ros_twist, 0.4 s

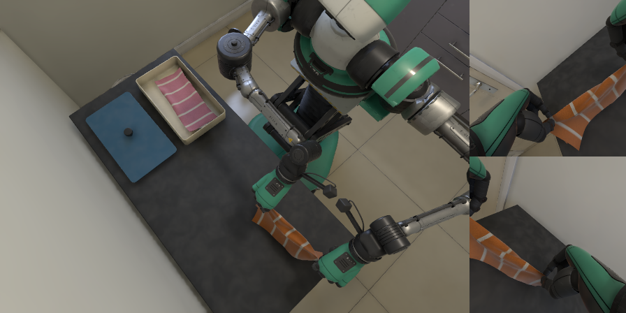R 502 211 134, 0 0 -100, 100 7 0, 0, tips 16 40 122, 16 55 124, 6 45 63, -10 43 56, -22 42 51. L 497 416 136, 0 0 -100, -100 1 0, 0, tips 16 -41 122, 17 -56 124, 7 -45 63, -10 -43 56, -22 -42 51. Base. Camera 675 260 936, -22 -26 -94, -78 63 1

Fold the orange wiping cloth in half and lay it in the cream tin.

right_twist: {linear: {x: -0.022, y: -0.154, z: 0.144}, angular: {x: -0.01, y: 0.01, z: 0.00}}
right_gripper: {position: 0.000}
right_thumb: {thumb_x: 0.000, thumb_y: 0.000, thumb_z: 0.000}
right_index: {index_x: 0.000, index_y: 0.000, index_z: 0.000}
right_middle: {middle_x: 0.000, middle_y: 0.000, middle_z: 0.000}
right_ring: {ring_x: 0.000, ring_y: 0.000, ring_z: 0.000}
right_little: {little_x: 0.000, little_y: 0.000, little_z: 0.000}
left_twist: {linear: {x: -0.021, y: -0.150, z: 0.147}, angular: {x: 0.00, y: -0.01, z: -0.02}}
left_gripper: {position: 0.000}
left_thumb: {thumb_x: 0.000, thumb_y: 0.000, thumb_z: 0.000}
left_index: {index_x: 0.000, index_y: 0.000, index_z: 0.000}
left_middle: {middle_x: 0.000, middle_y: 0.000, middle_z: 0.000}
left_ring: {ring_x: 0.000, ring_y: 0.000, ring_z: 0.000}
left_little: {little_x: 0.000, little_y: 0.000, little_z: 0.000}
cmd_vel: {linear: {x: 0.000, y: 0.000}, angular: {z: 0.000}}
